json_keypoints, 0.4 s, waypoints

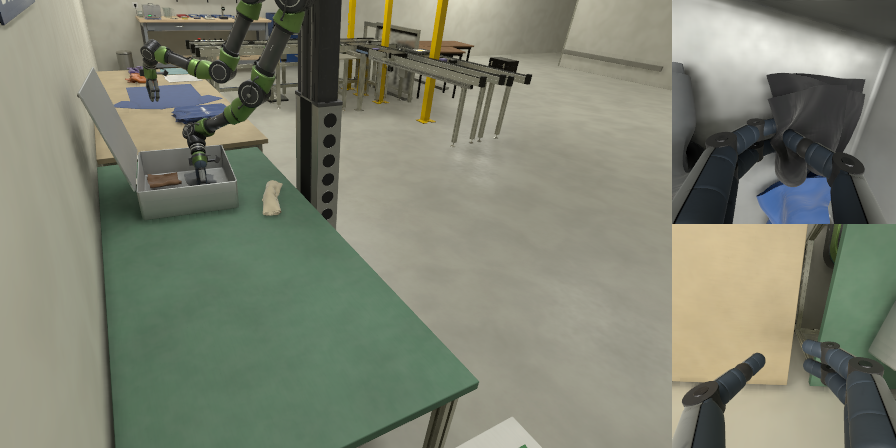R 512 -581 265, 6 5 -100, -17 98 4, 40, tips 0 -29 146, 12 28 147, -12 28 146. L 431 55 33, 3 28 -96, 10 95 28, 0, tips 0 6 141, 12 -10 145, -12 -9 145. Base. Camera 701 1682 817, -42 -75 -51, -88 46 4
{"right": {"points": [504.7, -587.0, 385.0, 517.0, -611.1, 264.3, 506.6, -551.7, 266.5], "thumb": [0.0, -29.3, 145.6], "index": [11.5, 28.1, 146.7], "middle": [-11.5, 28.2, 146.3]}, "left": {"points": [427.4, 21.2, 148.6, 432.2, 64.1, 36.3, 430.2, 45.0, 30.7], "thumb": [0.0, 6.2, 141.0], "index": [11.5, -9.9, 145.1], "middle": [-11.5, -9.5, 144.5]}, "base": [0.0, 0.0, 0.000]}

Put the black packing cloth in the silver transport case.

{"right": {"points": [504.7, -587.0, 385.1, 517.1, -611.2, 264.3, 506.6, -551.8, 266.5], "thumb": [0.0, -29.1, 145.1], "index": [11.5, 28.3, 146.0], "middle": [-11.5, 28.3, 146.2]}, "left": {"points": [428.5, 22.4, 150.3, 433.8, 75.9, 39.9, 428.5, 25.9, 27.6], "thumb": [0.0, 27.5, 146.2], "index": [11.5, -26.2, 147.0], "middle": [-11.5, -25.9, 146.7]}, "base": [0.0, 0.1, 0.000]}
